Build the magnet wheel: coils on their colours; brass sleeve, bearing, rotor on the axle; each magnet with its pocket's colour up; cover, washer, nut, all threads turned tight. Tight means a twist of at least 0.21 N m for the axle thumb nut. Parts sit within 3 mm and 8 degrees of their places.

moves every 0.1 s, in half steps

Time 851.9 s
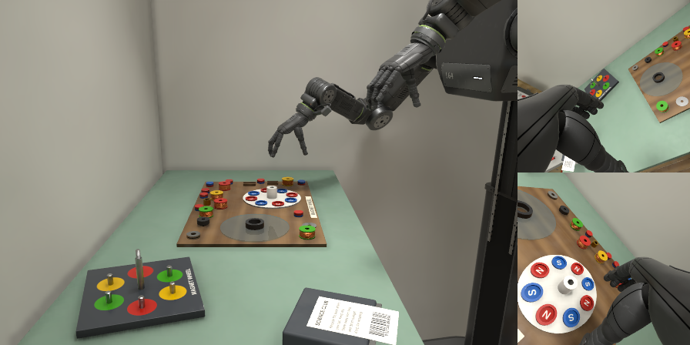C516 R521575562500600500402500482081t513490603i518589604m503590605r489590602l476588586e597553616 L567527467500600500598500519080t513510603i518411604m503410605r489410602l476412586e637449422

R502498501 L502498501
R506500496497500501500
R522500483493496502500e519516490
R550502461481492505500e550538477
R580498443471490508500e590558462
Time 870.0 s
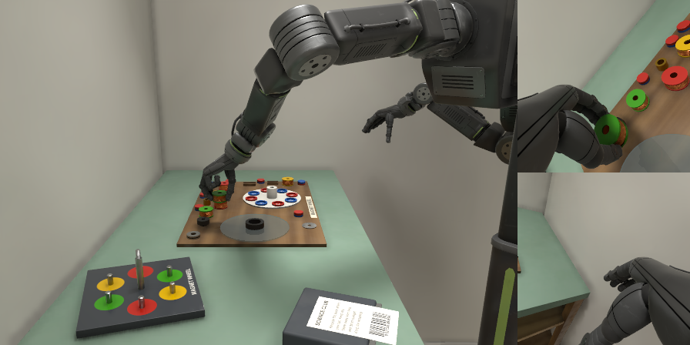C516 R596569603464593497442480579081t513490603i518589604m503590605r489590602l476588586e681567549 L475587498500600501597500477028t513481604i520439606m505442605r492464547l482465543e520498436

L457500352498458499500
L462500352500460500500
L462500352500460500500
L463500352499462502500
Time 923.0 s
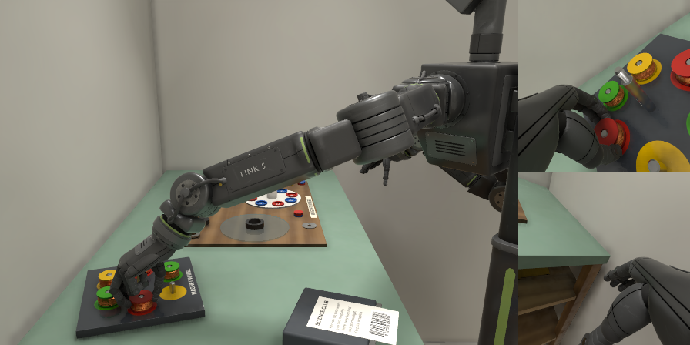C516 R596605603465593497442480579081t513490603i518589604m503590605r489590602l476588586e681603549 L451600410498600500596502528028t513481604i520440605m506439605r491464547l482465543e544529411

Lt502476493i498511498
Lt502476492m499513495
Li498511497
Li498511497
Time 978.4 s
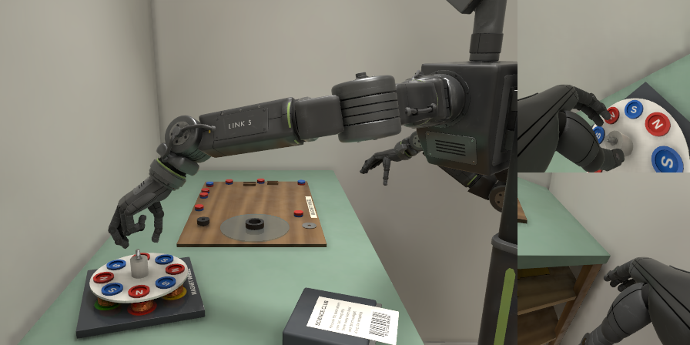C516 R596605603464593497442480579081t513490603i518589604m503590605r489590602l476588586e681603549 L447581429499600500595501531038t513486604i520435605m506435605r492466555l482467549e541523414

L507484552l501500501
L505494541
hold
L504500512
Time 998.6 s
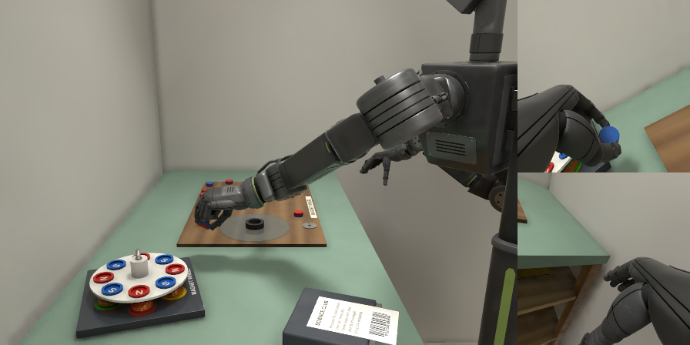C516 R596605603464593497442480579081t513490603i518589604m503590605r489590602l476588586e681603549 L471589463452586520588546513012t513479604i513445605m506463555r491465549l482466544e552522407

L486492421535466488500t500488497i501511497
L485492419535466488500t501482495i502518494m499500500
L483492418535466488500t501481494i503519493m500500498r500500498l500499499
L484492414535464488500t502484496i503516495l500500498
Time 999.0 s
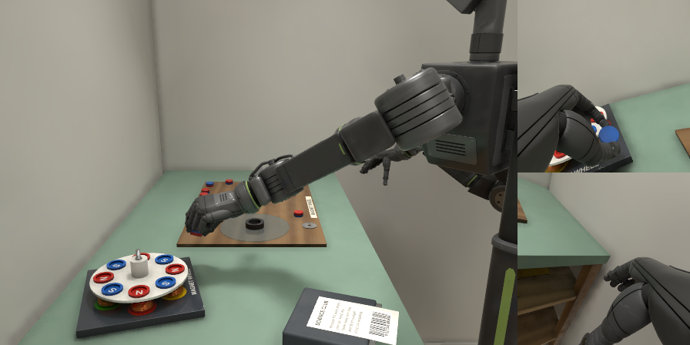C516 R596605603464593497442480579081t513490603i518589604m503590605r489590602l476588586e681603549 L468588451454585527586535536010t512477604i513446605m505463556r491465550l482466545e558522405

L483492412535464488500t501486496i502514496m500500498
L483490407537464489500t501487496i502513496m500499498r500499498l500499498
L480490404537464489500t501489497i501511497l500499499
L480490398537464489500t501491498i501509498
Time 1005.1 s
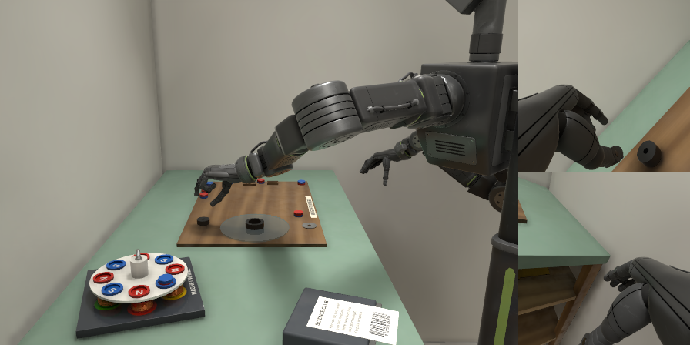C516 R596605603465593497442480579081t513490603i518589604m503590605r489590602l476588586e681603549 L467587500450586505584550477020t513483605i513438606m506464562r492466555l482467550e527528426

L513504604465536512500
L515504605463536511500
L515504605463536511500
L515502605463536511500
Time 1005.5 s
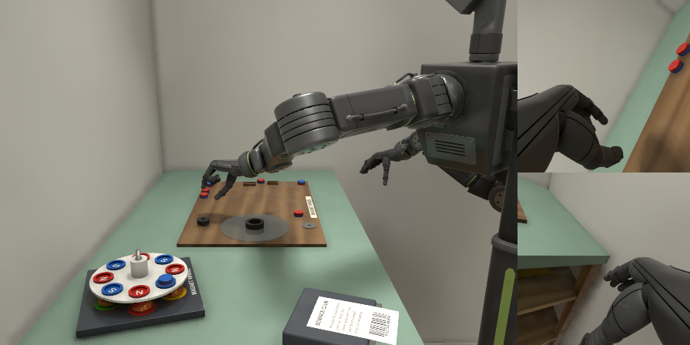C516 R596605603465593497442480579081t513490603i518589604m503590605r489590602l476588586e681603549 L469588516445584499574548452020t513483605i513438606m506464562r492466555l482467550e520532435

L514504606463536511500
L514504606463536511500
L515504609463536511500e466518581
L514504611463536511500
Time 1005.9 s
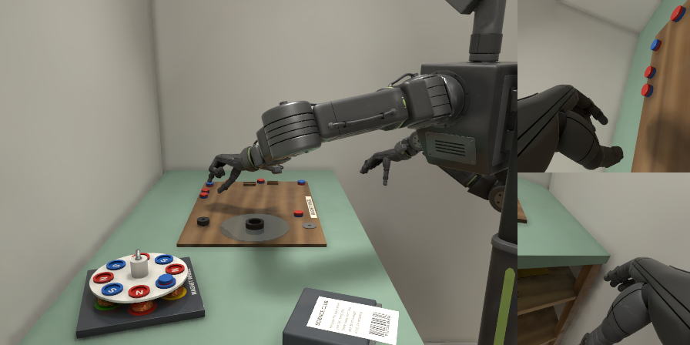C516 R596605603465593497442480579081t513490603i518589604m503590605r489590602l476588586e681603548 L470589532440579493560540431020t513483605i513438606m506464562r492466555l482467550e515537447

L515504615463536511500
L516504618463536511500
L516504622464536510500
L519506628464536510500
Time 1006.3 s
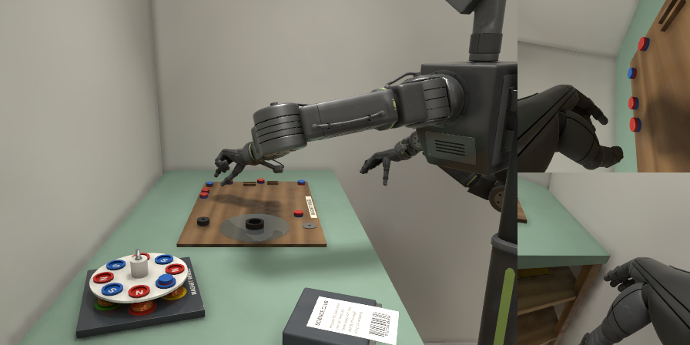C516 R596605603465593497442480579081t513490603i518589604m503590605r489590602l476588586e681603548 L472590550434574490543527414020t513483605i513438606m506464562r492466555l482467550e510539462

L518506636466536510500e489502627
L519506643465536512500
L518508647468534511500
L517514642470530510500
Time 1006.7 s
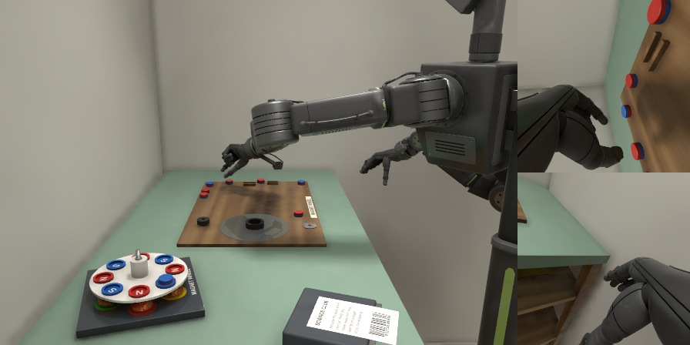C516 R596605603465593497442480579081t513490603i518589604m503590605r489590602l476588586e681603548 L474591571428568489525512404020t513483605i513438606m506464562r492466555l482467550e509539481

L518526625476526508500
L514536589483518506500
L510540551490512505500
L505530521495506502500
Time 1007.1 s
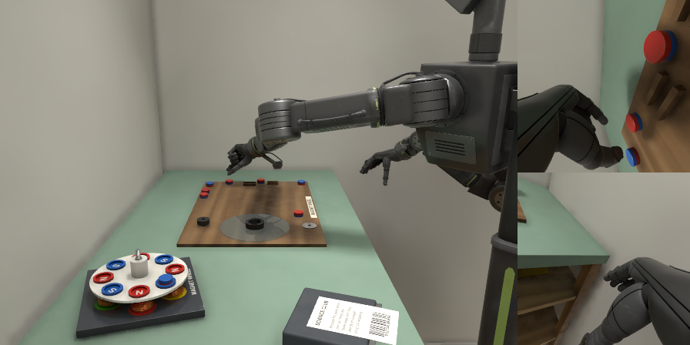C516 R596605603465593497442480579081t513490603i518589604m503590605r489590602l476588586e681603548 L476596588424565490514501401020t513483605i513438606m506464562r492466555l482467550e512541498

hold
hold
hold
hold
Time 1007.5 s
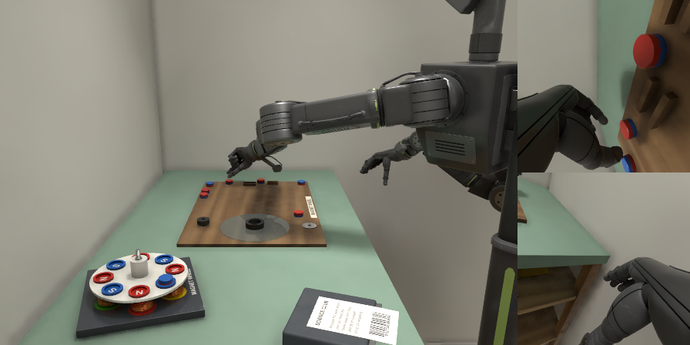C516 R596605603464593497442480579081t513490603i518589604m503590605r489590602l476588586e682603548 L476598588424564490513500401020t513483605i513438606m506464562r492466555l482467550e513542499

L503512499
L503524499
L503534499
L501532498
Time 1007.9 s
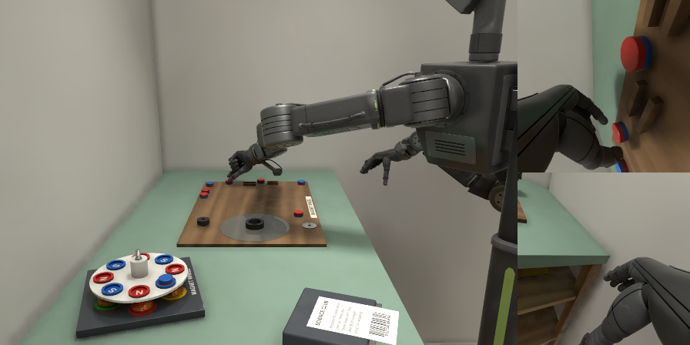C516 R596605603464593497442480579081t513490603i518589604m503590605r489590602l476588586e681603548 L476601589424564490513500401020t513483605i513438606m506464562r492466555l482467550e513544499

L501524498
hold
hold
hold
hold
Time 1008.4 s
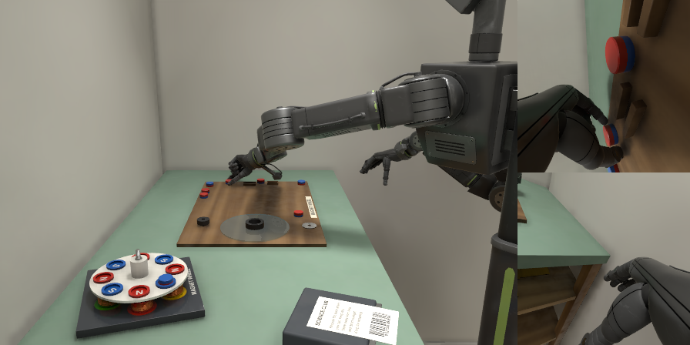C516 R596605603464593497442480579081t513490603i518589604m503590605r489590602l476588586e681603548 L476604588424564490513500401020t513483605i513438606m506464562r492466555l482467550e514546500

Lt500495500i500507500
hold
Lt500495500i500507500
Lt500496500
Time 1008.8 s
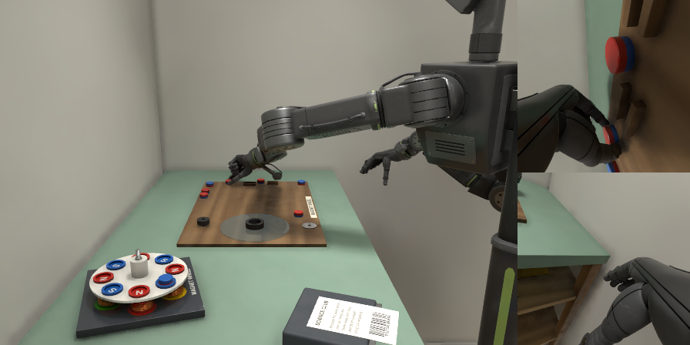C516 R596605603464593497442480579081t513490603i518589604m503590605r489590602l476588586e681603548 L476604588424564490513500401013t513479605i513444606m506464562r492466555l482467550e514546500

Lt500494499i501509498
Lt501482494i503520492m500500498r500500498l501499498
L503490499t503475490i505526488m500500497e499488504
L503474499501500496500t502479493i504521492r500500497
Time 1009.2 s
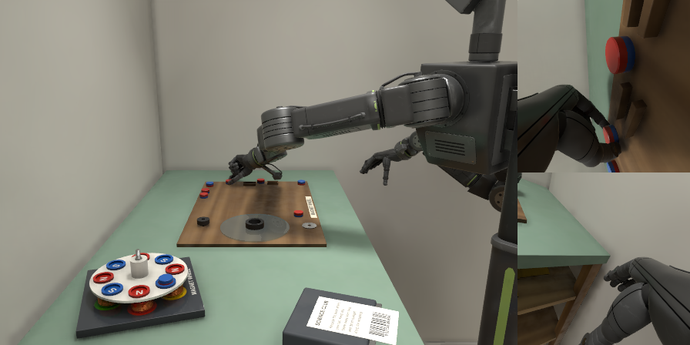C516 R596605603464593497442480579081t513490603i518589604m503590605r489590602l476588586e681603548 L476603588424564490513500401010t513478604i513447605m506464560r492466553l482467548e514546500

L504460491503500488500t502478493m500500497l500500498
L507454477503500475500i504521492m500500497r500500498l500500498
L513458462503500465500t503479493i500520492r500500498
L516468453504500457500t505480494m500500497r500500498l500500498
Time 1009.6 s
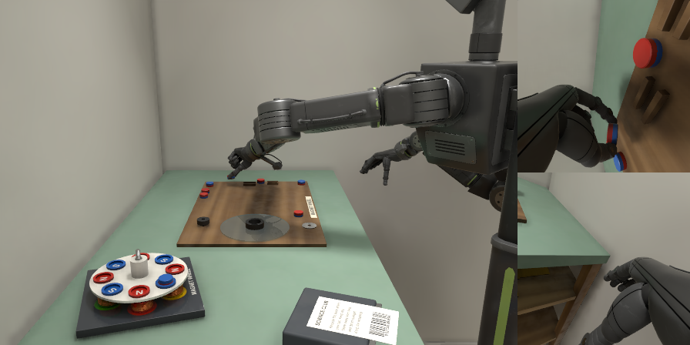C516 R596605603464593497442480579081t513490603i518589604m503590605r489590602l476588586e682603548 L477598585432573491513500401008t508476604i521448606m506463557r492466551l482466546e512541496

L518478449506500453500t510473489i494526487r500500498
L518488449506500451500t510474490i500526488m500500497r500500498l500500498
L517492451507502449500t507479493i502520492r500500498
L516494455505502448500t502485495i502514495m500500498r500499498l500499498
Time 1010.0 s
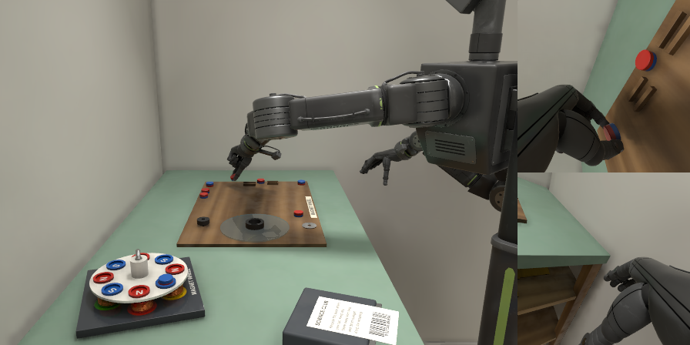C516 R596605603464593497442480579081t513490603i518589604m503590605r489590602l476588586e682603548 L480596578453588494512500401010t517478604i513447605m506463554r492466549l482466544e509537486

L516494455505500448500t499489497i501510497m500499498
L515496456505500448500t497492498i501507498
L514496458507500449500t497494499i501506499m500499500r499499500
L512496458507500449500i501507498m500500501
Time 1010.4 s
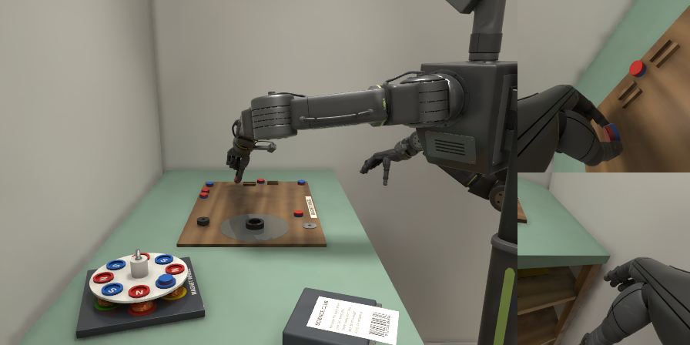C516 R596605603464593497442480579081t513490603i518589604m503590605r489590602l476588586e682603548 L483596571479598497512499401011t515478605i513445606m506462553r492465548l482465543e509535479

L512496459507500449500t499492498i501508498
L512498458505500448500
L513496460505500448500l500500501
L514498458507502449500t500489497i502511497
